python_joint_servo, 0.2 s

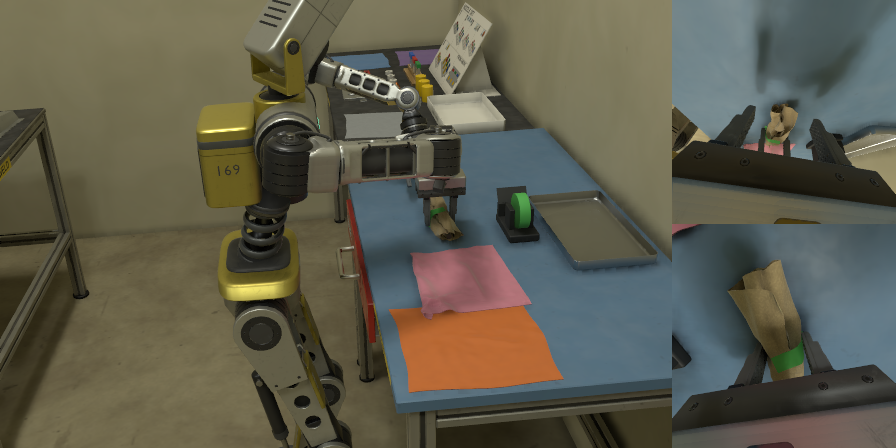R joints 83 -15 -104 65 89 -72 -8, 391 160 894, 0 7 -100, -100 1 0, 48. L joints 73 83 -91 106 114 -57 -82, 385 311 937, 12 -53 -84, 99 0 14, 77. Torso joints 461. Base. Camera 67 -1479 1713, 4 90 -44, 100 -7 -6
right.servo_j([1.441, -0.259, -1.818, 1.142, 1.557, -1.256, -0.146])
right.gripper.move(0.048)
left.servo_j([1.271, 1.454, -1.589, 1.858, 1.988, -0.986, -1.427])
left.gripper.move(0.077)
torso.move(0.461)
base.move(0.000, 0.000, 0.000)

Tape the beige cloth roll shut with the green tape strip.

right.servo_j([1.442, -0.256, -1.819, 1.159, 1.553, -1.256, -0.132])
right.gripper.move(0.039)
